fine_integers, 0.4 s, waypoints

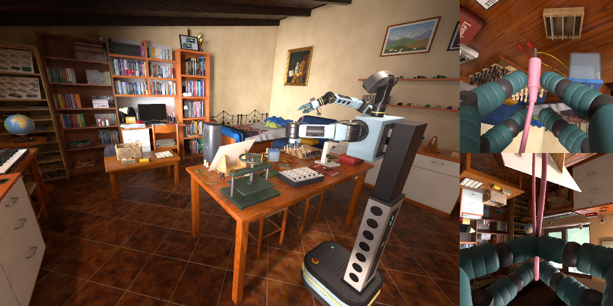R 550 13 1304, 61 61 -50, -71 71 0, 0, tips 19 -4 110, 19 6 109, -19 7 129, -19 -7 129. L 557 16 1023, 40 -55 -73, 70 70 -15, 9, tips 19 10 131, 19 -15 131, -19 -11 131, -19 10 131. Base. Camera -393 1306 1457, 78 -54 -33, -55 -83 4
55030,1334,130413,-8177,19645,4707,0,1857,-427,10970,1857,587,10907,-1857,657,12930,-1857,-653,12939,55741,1573,102254,8797,23045,-5299,925,1856,1046,13118,1857,-1499,13138,-1857,-1070,13056,-1857,1004,13085,0,0,0

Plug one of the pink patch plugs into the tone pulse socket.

53839,-1944,127966,-8179,19648,4703,0,1857,981,9660,1857,-1457,8755,-1857,272,12774,-1857,-269,12783,54659,-1695,100303,9001,23007,-4734,951,1856,1114,13097,1857,-1509,13095,-1857,-525,13118,-1857,451,13103,3,-12,0
